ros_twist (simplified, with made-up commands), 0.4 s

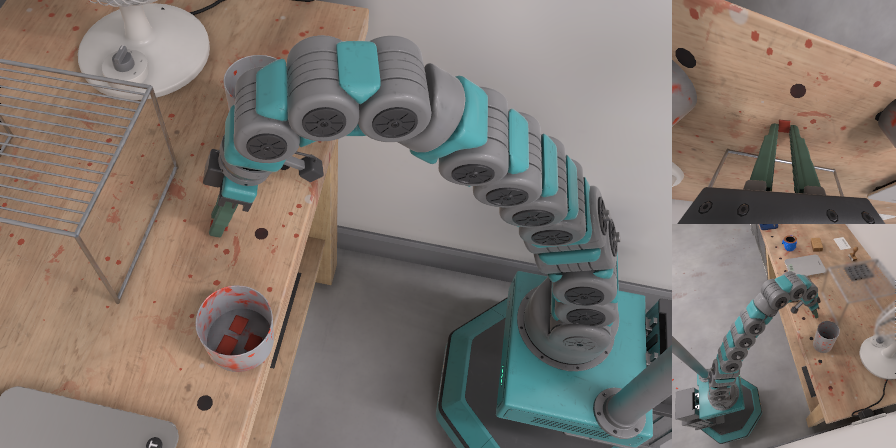R 628 161 894, 35 7 -93, -20 98 0, 16. Camera 367 603 1671, 11 -52 -85, -98 -22 0

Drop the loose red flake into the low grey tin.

twist: {linear: {x: -0.005, y: 0.005, z: 0.042}, angular: {x: 0.01, y: -0.06, z: 0.00}}
gripper: {position: 0.000}
